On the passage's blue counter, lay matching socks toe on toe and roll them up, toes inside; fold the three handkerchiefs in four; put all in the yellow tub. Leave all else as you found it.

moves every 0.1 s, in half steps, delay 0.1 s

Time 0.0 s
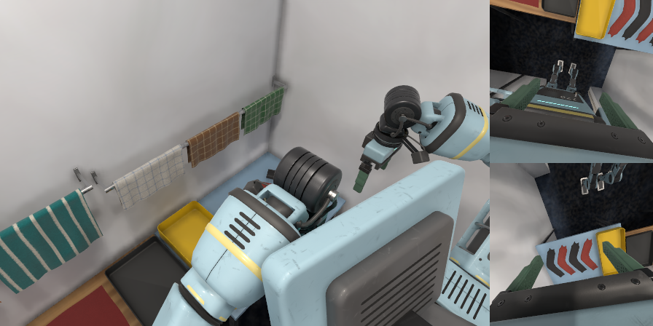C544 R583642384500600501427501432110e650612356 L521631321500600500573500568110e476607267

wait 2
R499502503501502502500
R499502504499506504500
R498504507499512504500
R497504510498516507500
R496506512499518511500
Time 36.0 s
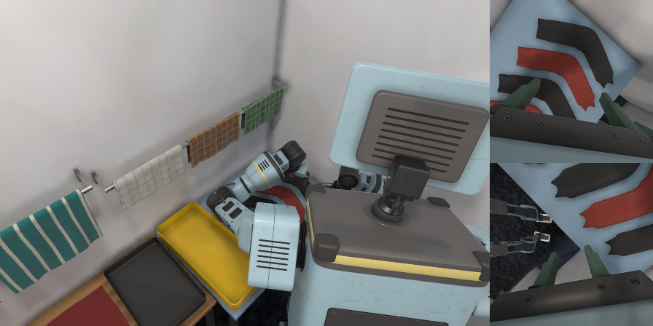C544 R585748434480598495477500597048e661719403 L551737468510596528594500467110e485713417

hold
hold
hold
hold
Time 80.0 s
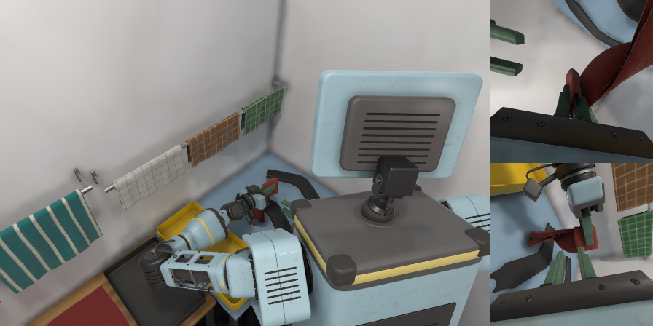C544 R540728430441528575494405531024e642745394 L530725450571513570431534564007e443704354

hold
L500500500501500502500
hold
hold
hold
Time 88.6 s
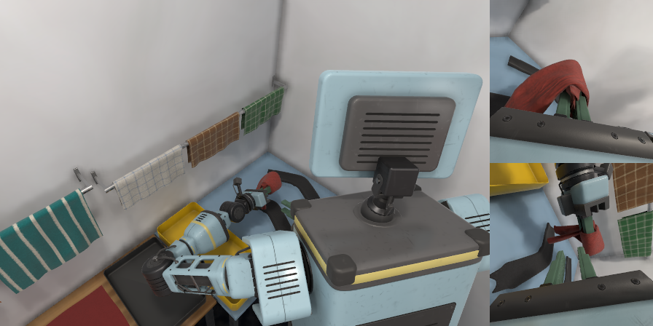C544 R540728430441528575494405531024e642745394 L531725450570514570563443447006e445709352

hold
hold
hold
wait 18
L500500500504502505500
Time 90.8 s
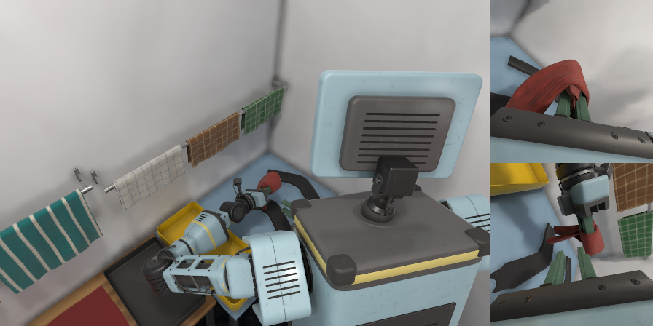C544 R540728430441528575494405531024e642745394 L531725450570514570563443447006e445709352

L500500500522504522500
L500500500541508539500
L500500500550510547500e500498500
L500498500550510548500
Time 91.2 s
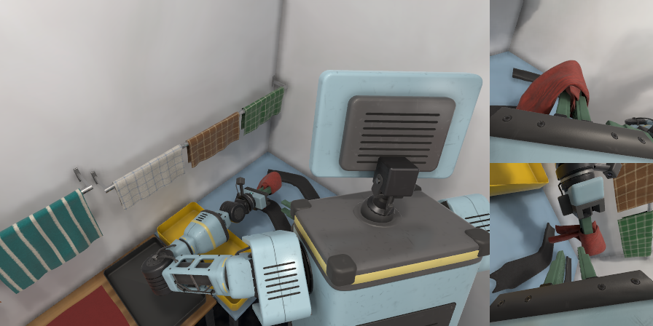C544 R540728430441528575494405531024e642745394 L531725450570514570569462438006e445708352

R500500500 L500500500550510548500e506514494
L500500500550510548500
L499502498550510548500
L500498500553510550500
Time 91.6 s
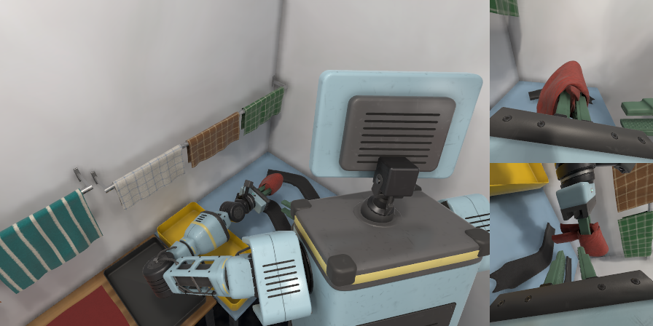C544 R540728430441528575494405531024e642745394 L531725450571514569567518428006e446710351

L500500500551510550500
L500500500550510548500e500500500
L500500500550510548500
L500500500550510548500
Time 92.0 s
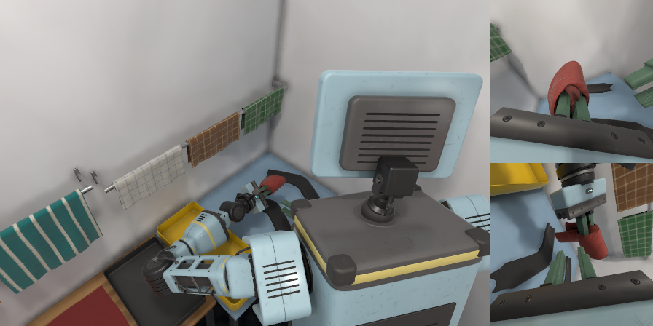C544 R540728430441528575494405531024e642745394 L531725450571514569547564439006e445709351

L500498500552510548500
L500502500550510548500e500498500
L498502501550510548500
L500500500547508545500
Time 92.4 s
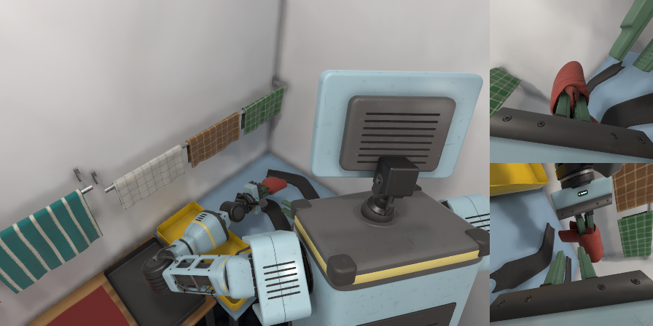C544 R540728430441528575494405531024e642745394 L531725450571514569514593467006e445709352

L500500500531506530500
hold
hold
hold
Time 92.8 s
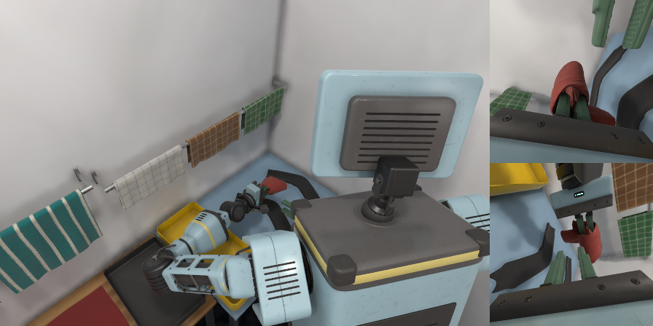C544 R540728430441528575494405531024e642745394 L531725450570514570496599484006e445708352

hold
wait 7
R507504502492498496503 L499500492491504492500
R516510503485496494504 L499498484480508486500
R518510502484496495500 L499498479476508481500
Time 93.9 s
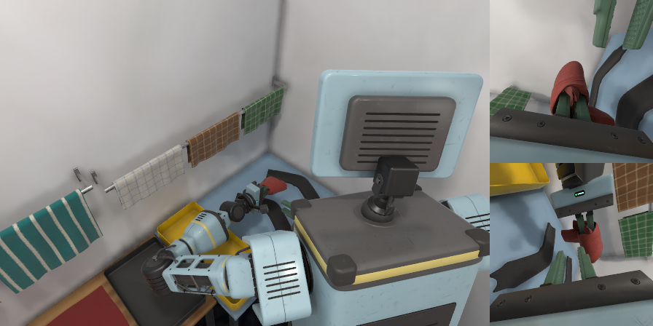C544 R540728430441530574493406533027e642744394 L530725450571514569498598481006e445709351

R518510502485496494500 L500496481476508481500
R516510505485494494500 L500498481476508481500
R516510505484494495505 L498496482477508482500
R514510504483494493500e509490520 L500498481475510481500
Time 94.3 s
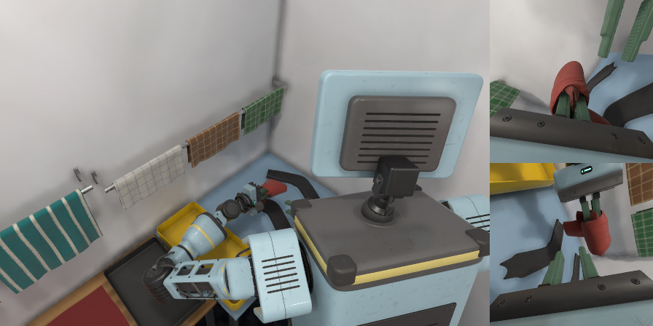C544 R544730431439541568488411543028e646743396 L530724446577515562510593464006e446712347

R512508504483496493500e507490521 L498496482475510481500
R511508507485496494500e508490516 L498498482475508481500
R510508505485494494504e507490515 L496496482472506480500
R510510505483494493500e506490517 L500500487454500469500
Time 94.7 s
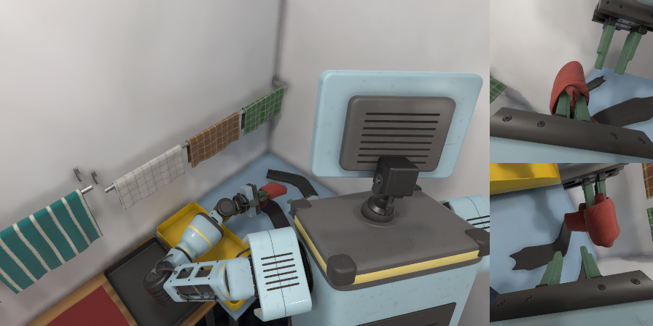C544 R547732432439550561483416552033e648741400 L530724442583515554519584449006e446713345

R510508505481494494500 L501500496433492459500
R509508508481494494500 L500500500421488455500e485472511
R507510508483494493503 L500500500421488453500
R508510510483494493500 L500500500421488455500
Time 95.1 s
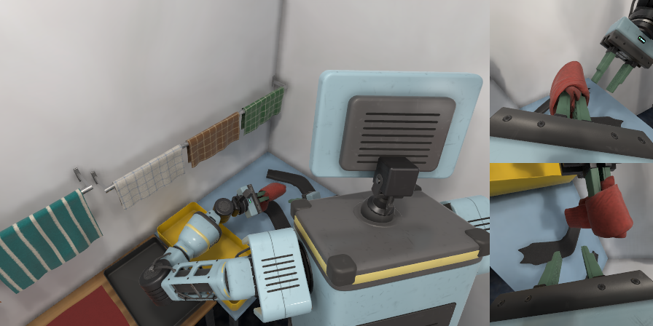C544 R549734433439561550477426563037e649739403 L530723440585514551541544420006e444710346

R506508511483496493500 L500500500421488455500
R505508509483496493500 L501498502421488453500
R505508509481494494504 L500500500421488453500e499494503
R504508511481494494500 L498500501421488455500e501500497
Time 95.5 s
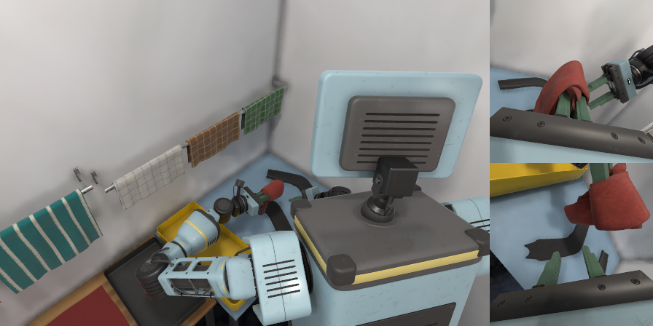C544 R550736435440569541471434570040e648737406 L530723440585514551553487416006e442706348

R503508509483494493500 L500502500419488454500e502502499
R503508508483494493500 L500500500421488453500e500502500
R501506508483494493504 L500500500421488453500e498500501
R499504509481494494500 L500498500421488453500e498498501
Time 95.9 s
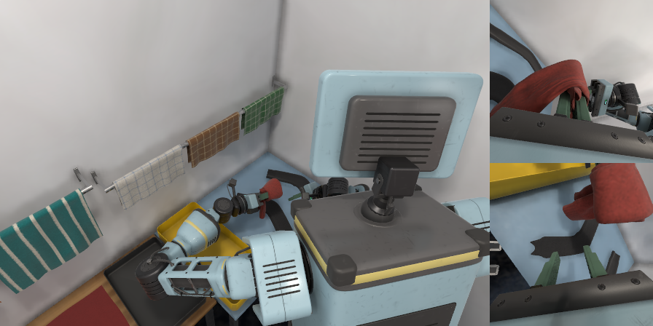C544 R551738437443577527464447577044e648735410 L530724440585514551541422453006e442706348

R498504507481494494500 L500500500421488453500e500498500
R498504507483494493500 L500500500421488453500e500500500
R496502506484494495504 L500500500419488454500e502502499
R491502505482494502500 L500500500419488456500e502502499
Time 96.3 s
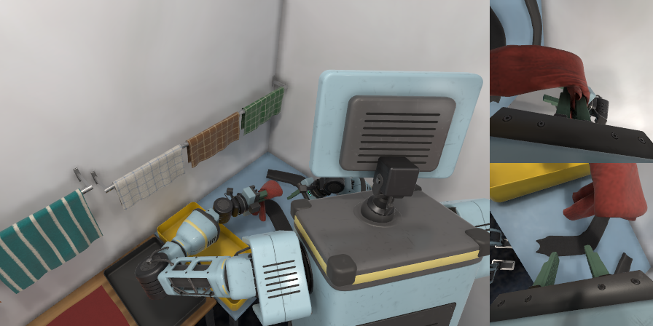C544 R551738439445583513459459582048e645732413 L530723440585513551510401509006e442705348

R489498504481494506503 L500498500421488455500
R489498504480494509500 L500502500421486453500e498500501
R487494506480494511500 L500500500421486453500e499502498
R485494507480494511500 L500500500421488453500e499502498
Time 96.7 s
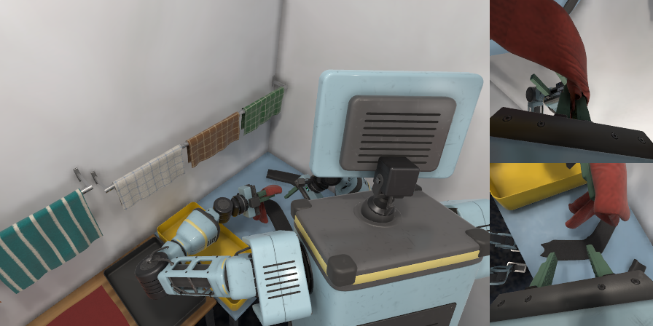C544 R549738440442582499456470585055e642731414 L530723440585514551476424561006e442705348

R484490510480494511505 L500498500421488453505e500500500
R484492508480492509500 L500502500419488454500e502502499
R482490510480492509500 L500500500421488453500
R481488513480494509500 L500500500421488453500e499494503
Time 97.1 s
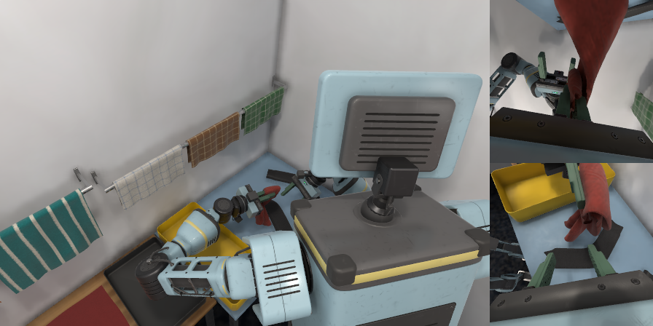C544 R545737441437576484454479586060e639731415 L530724440585514551452483586006e442705348

R481490513480494511505 L500502500421486453500e500502500
R481486513482494510500 L500500500421486455500e499504498
R479486511482494508500 L500500500421488455500
R477484514480494509500 L500498500421488453500
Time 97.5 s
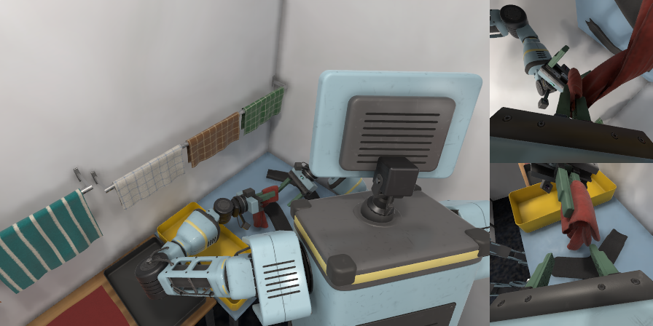C544 R541734444432568470451488586065e634729417 L530724440585514551449548571006e442705348

R477484514480494511505 L498500501419488454500
R478482516480494511500 L500500500421488453500
R479484513482494508500 L500500500426488457500
R486490509489496506500 L500500500453492474500
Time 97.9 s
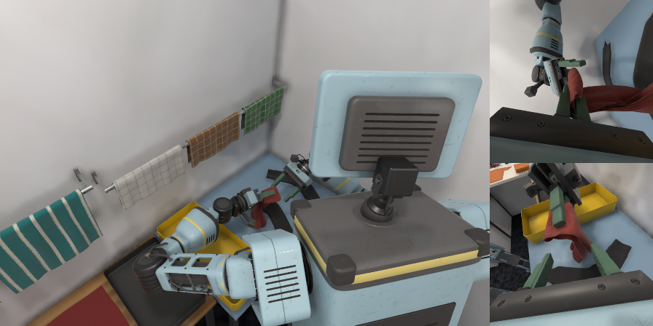C544 R537731447430559459447496585070e627726419 L530723440585514551466589532006e441701350

L500500500482498489500
hold
hold
R500500500
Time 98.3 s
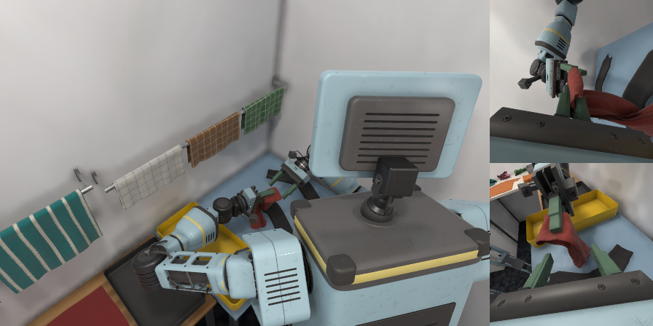C544 R535729448429553454445500584070e624724420 L530724440585514551482598504006e440700350

hold
hold
hold
R485510492
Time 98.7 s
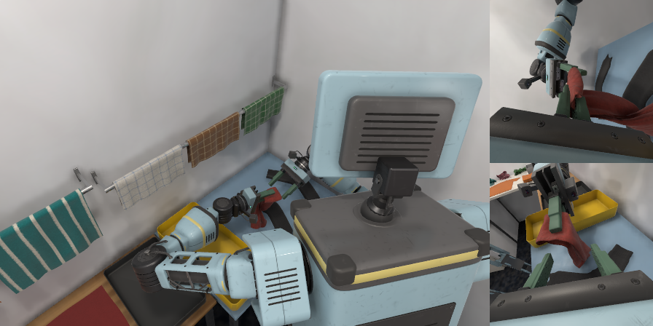C544 R535729448429553454445500584070e624724420 L530723440585514551481598504006e440700350

R471520482500500500497
R465526478
R466524482
R469522483
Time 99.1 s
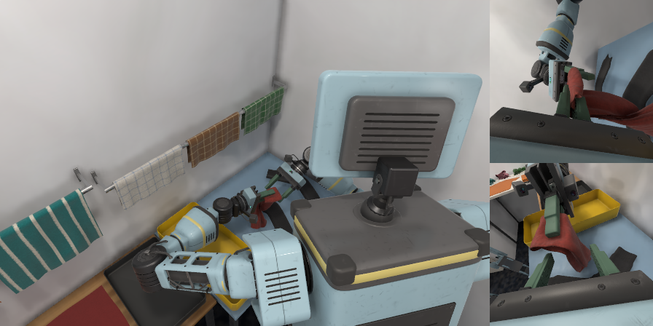C544 R531732446429553454445500584067e622725419 L530724440585514551481598504006e440700351

R474518486
R478516486
R482512489500500500497
R487510494
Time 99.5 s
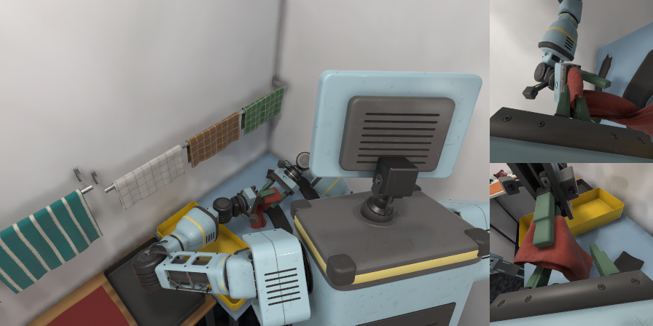C544 R524737442429553454445500584067e618726416 L530723440585514551481598504006e440700351

R492506496
hold
R497500499
R500500500500500500496
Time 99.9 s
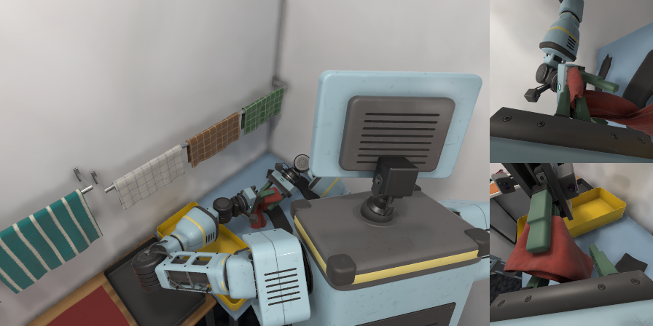C544 R522738441429553454445500584064e617726416 L530723440585514551481598504006e440700351

R500500500
R500500500500500500496
R500500500
R500500500500500500496
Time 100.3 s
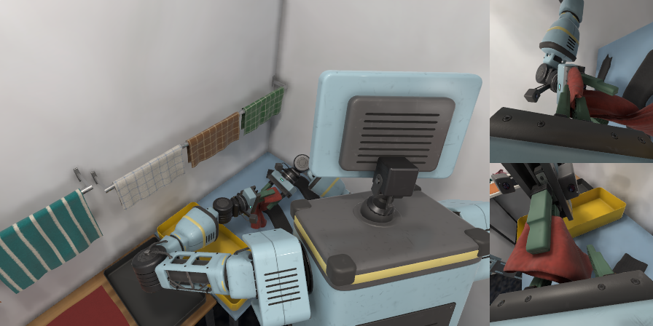C544 R522738441429553454445500584056e617726416 L530723440585514551481598504006e440700350

hold
R500500500500500500496
hold
R500500500500500500496
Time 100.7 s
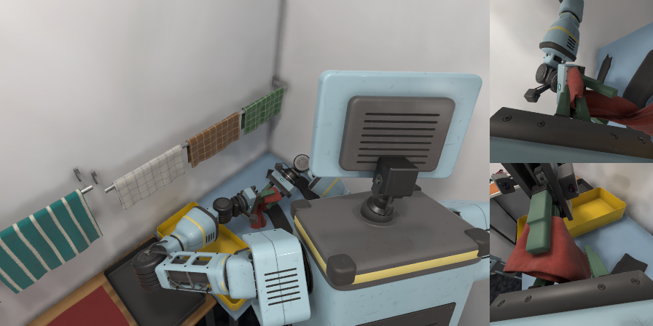C544 R522738441429553454445500584048e617726416 L530724440585514551481598504006e440700350

hold
R500500500500500500496
hold
R500500500500500500496
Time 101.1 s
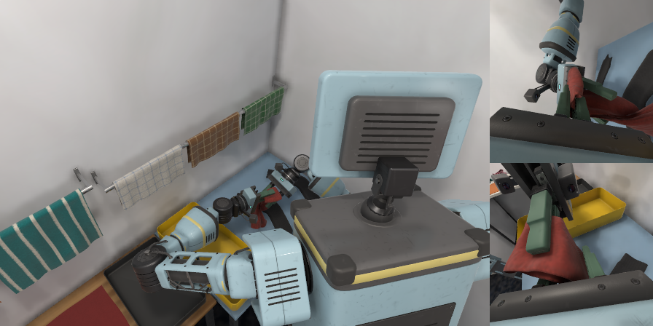C544 R522738441429553454445500584040e617726416 L530723440585514551481598504006e440700350

hold
R500500500500500500496
hold
R500500500500500500496
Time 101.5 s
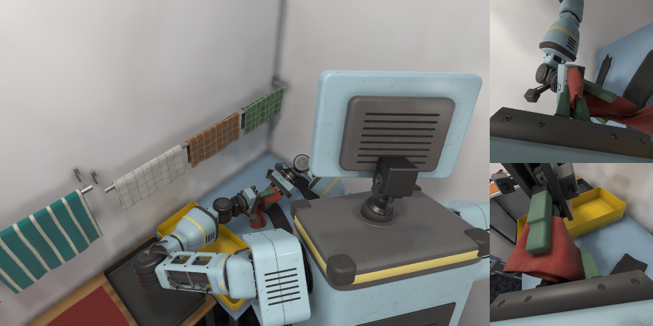C544 R522738441429553454445500584032e617726416 L530723440585514551481598504006e440700350

hold
R500500500500500500496
hold
R500500500500500500496
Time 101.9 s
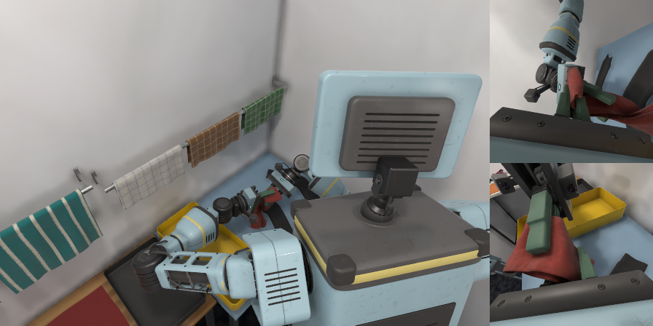C544 R522738441429553454445500584024e617726416 L530723440585514551481598504006e440700350

hold
R500500500500500500496
hold
R500500500500500500496
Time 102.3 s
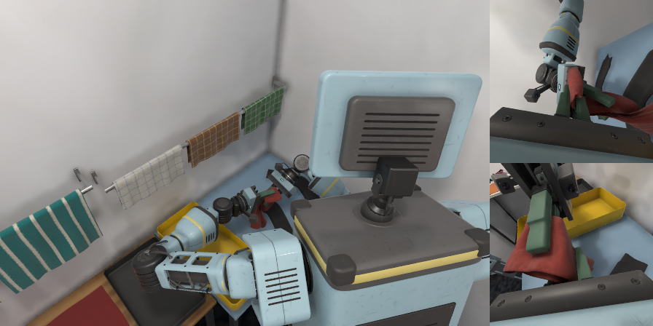C544 R522738441429553454445500584016e617726416 L530723440585514551481598504006e440700350

hold
R500500500500500500497
hold
R500500500500500500497
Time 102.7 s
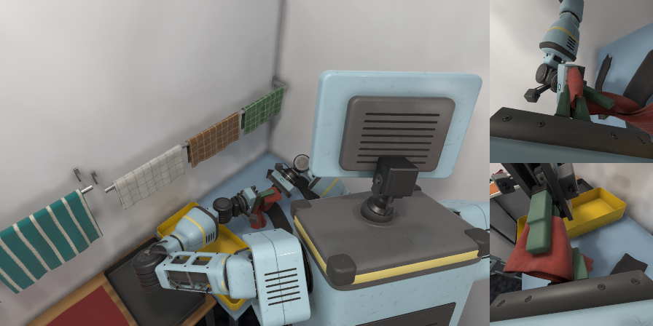C544 R522738441429553454445500584008e617726416 L530723440585514551481598504006e440700350

hold
hold
hold
R500500500500500500497
hold
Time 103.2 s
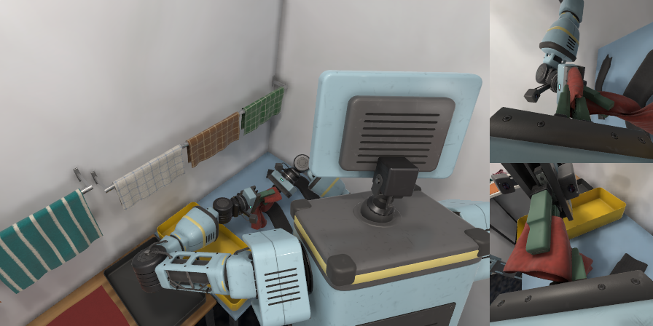C544 R522738441429553454445500584005e617726416 L530723440585514551481598504006e440700350

hold
hold
R500500500500500500505
hold
hold
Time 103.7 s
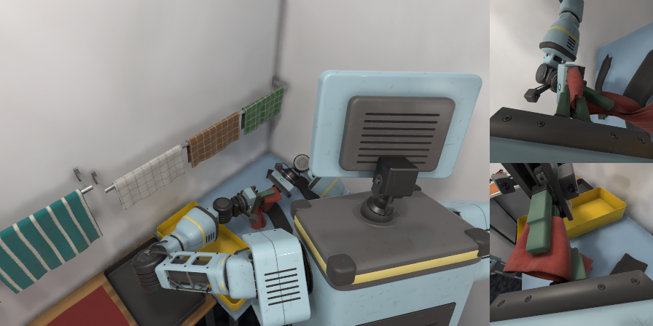C544 R522738441429553454445500584004e617726416 L530723440585514551481598504006e440700350

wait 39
L502490499500500500510
L504480499500500500524
L504478499
L504480499500500500515
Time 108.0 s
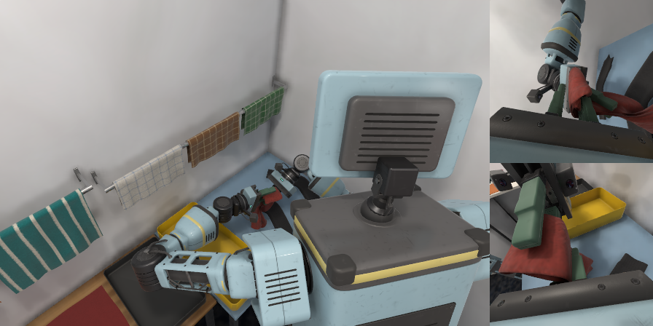C544 R522738441429553454445500584004e617726416 L530722440585514551481598504023e440698351

L502484499
L502486499500500500516
L502490499
hold
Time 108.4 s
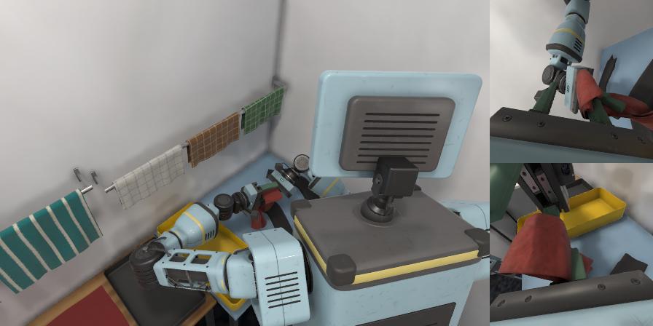C544 R522738441429553454445500584004e617726416 L531718440585514551481598504058e439696351

L500498500
hold
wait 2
R500504500
R501510502
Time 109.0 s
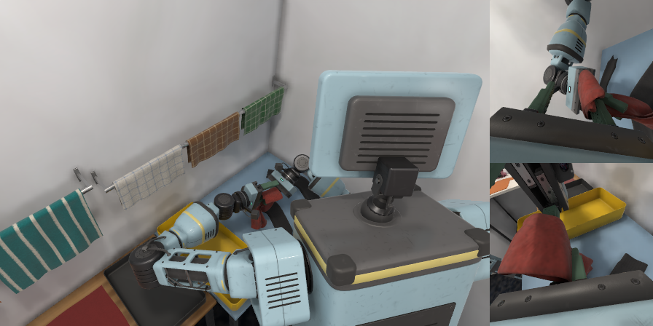C544 R522738441429553454445500584004e617726416 L531717440585514551481598504060e439696351

R499512503
R498512501
R498512501
R500512500
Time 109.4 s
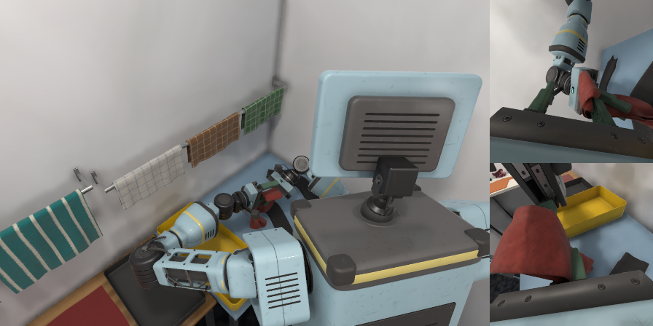C544 R522741441429553454445500584004e616726415 L531717440585514551481598504060e439696351

R500512500
R498512501
R499512503
R499512503
